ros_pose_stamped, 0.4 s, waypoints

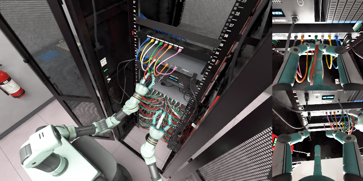R 540 -202 1253, 84 8 53, -34 84 42, 50, tips 0 -33 146, 28 17 146, -28 16 147. L 703 10 1328, 89 2 45, 21 87 -45, 8, tips 0 11 145, 11 -9 146, -11 -3 147. Base. Camera 126 -322 1965, 50 40 -77, 60 -80 -2
right_pose: {position: {x: 0.5404, y: -0.2024, z: 1.2532}, orientation: {x: 0.104, y: 0.474, z: 0.266, w: 0.833}}
right_gripper: {position: 0.0495}
right_thumb: {thumb_x: 0.0000, thumb_y: -0.0331, thumb_z: 0.1464}
right_index: {index_x: 0.0281, index_y: 0.0168, index_z: 0.1461}
right_middle: {middle_x: -0.0281, middle_y: 0.0161, middle_z: 0.1466}
left_pose: {position: {x: 0.7030, y: 0.0099, z: 1.3282}, orientation: {x: -0.142, y: 0.503, z: -0.212, w: 0.826}}
left_gripper: {position: 0.0083}
left_thumb: {thumb_x: 0.0000, thumb_y: 0.0110, thumb_z: 0.1451}
left_index: {index_x: 0.0110, index_y: -0.0088, index_z: 0.1463}
left_middle: {middle_x: -0.0108, middle_y: -0.0034, middle_z: 0.1466}
base: {forward: 0.0000, left: 0.0000, turn_left: 0.000}

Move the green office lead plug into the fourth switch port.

right_pose: {position: {x: 0.5402, y: -0.2025, z: 1.2532}, orientation: {x: 0.104, y: 0.473, z: 0.266, w: 0.833}}
right_gripper: {position: 0.0497}
right_thumb: {thumb_x: 0.0000, thumb_y: -0.0332, thumb_z: 0.1464}
right_index: {index_x: 0.0281, index_y: 0.0170, index_z: 0.1460}
right_middle: {middle_x: -0.0282, middle_y: 0.0162, middle_z: 0.1465}
left_pose: {position: {x: 0.7391, y: -0.0291, z: 1.3406}, orientation: {x: -0.089, y: 0.536, z: -0.153, w: 0.826}}
left_gripper: {position: 0.0000}
left_thumb: {thumb_x: 0.0000, thumb_y: -0.0023, thumb_z: 0.1384}
left_index: {index_x: -0.0089, index_y: 0.0047, index_z: 0.1333}
left_middle: {middle_x: 0.0095, middle_y: 0.0053, middle_z: 0.1334}
base: {forward: 0.0003, left: -0.0001, turn_left: 0.000}
